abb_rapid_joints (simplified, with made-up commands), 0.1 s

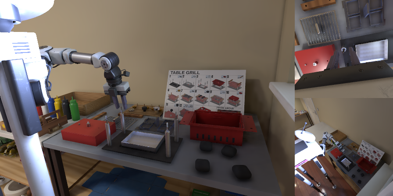R joints -47 105 83 140 88 84 83, 572 -129 151, 23 0 -97, 5 -100 1, 32. Torso joints 622. Base. Camera -128 -604 423, 87 41 -28, 41 -91 -6
MoveAbsJ [-47.2,105.4,82.6,139.6,88.1,83.9,83.3], v10, fine, tool0;
g_MoveTo 31.9;
Set_torso [622.0];
Set_base [0.0,0.0,0.0];

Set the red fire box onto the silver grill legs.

MoveAbsJ [-42.3,109.1,77.9,134.0,79.9,87.2,75.2], v300, fine, tool0;
Set_base [-0.2,-0.2,0.0];
